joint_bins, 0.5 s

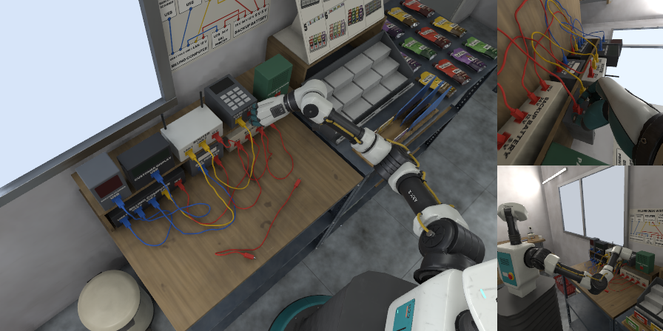R joints 26 57 88 76 -59 -84, 580 -523 1002, 65 -34 -68, 45 89 -1, 11, tips 16 29 124, 16 66 125, 7 45 64, -10 43 57, -23 42 52. Torso joints 332. Base. Camera 374 210 1967, 14 -49 -86, -93 -35 5

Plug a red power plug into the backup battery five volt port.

125 140 141 135 115 131 33 128 130 128 128 127 128 128 127 133 128 127 132 128 127 132 128 128 128 128
